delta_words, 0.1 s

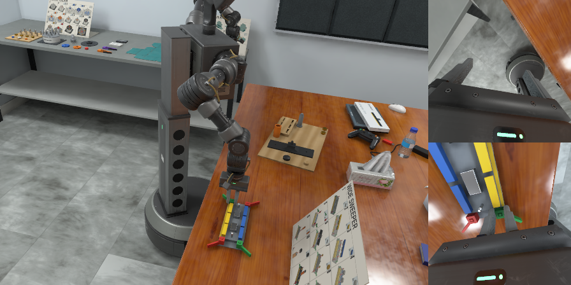R 140 945 1092, 0 100 0, -98 0 21, 19. L 159 783 2278, 0 100 0, 37 0 -93, 110. Base. Camera 975, 4 53 85, 100 -7 0

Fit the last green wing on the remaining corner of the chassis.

R right 0 tipaway 0 open 11 L right 0 B500500500
